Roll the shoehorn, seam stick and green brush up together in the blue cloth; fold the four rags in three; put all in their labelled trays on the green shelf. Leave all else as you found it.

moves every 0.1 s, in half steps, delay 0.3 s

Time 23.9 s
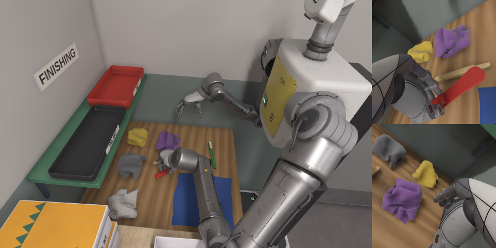C541 R514676473500600500400500508104t509490633i525612635m507613635r489613631e611674475 L489694397485599498547506412015t516467635i525435636m507435636r489440632e536642293

R501490498e497490500 L501488498e499490502
R502474501e497476500 L502474501e499476502
R502460501e497462500 L503460502e499462502
R503448500e492456501 L503448500e496452499
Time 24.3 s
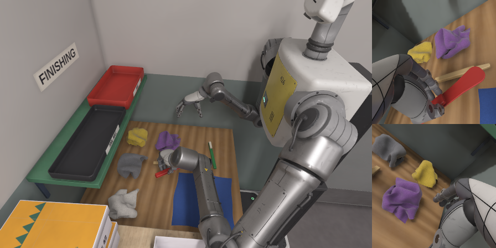C541 R514676473500600500400500508104t509490633i525612635m507613635r489613631e611674475 L489693398485599498547506412015t516467635i525435636m507435636r489440632e535642293

R503446500e490456503 L503446500e496452499
R503452500e494458501 L503452500e497456500
R500458500e497458500 L502458501e499458502
R502458501e497458500 L500458500e499456502
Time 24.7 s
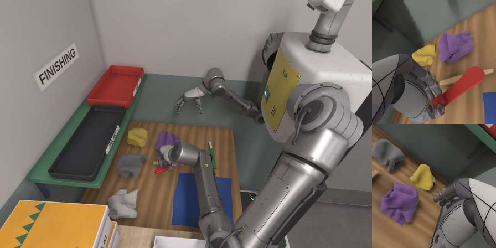C541 R514670473500600500400500508104t509490633i525612635m507613635r489613631e610667475 L489687398485599498547506412015t516467635i525435636m507435636r489440632e535635293

R503456500e497458500 L501456498e499456502
R503458500e500458500 L503458500e500458500
R503458500e500458500 L503458500e499458502
R502462501e503458500 L502462501e500460503
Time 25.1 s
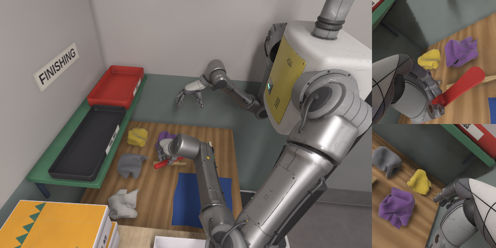C541 R514659473500600500400500508104t509490633i525612635m507613635r489613631e609659475 L489676398485599498547506412015t516467635i525435636m507435636r489440632e535626293

R502472501e507460498 L502470501e503464502
R503486500e506476499
R503496500 L503496500
hold
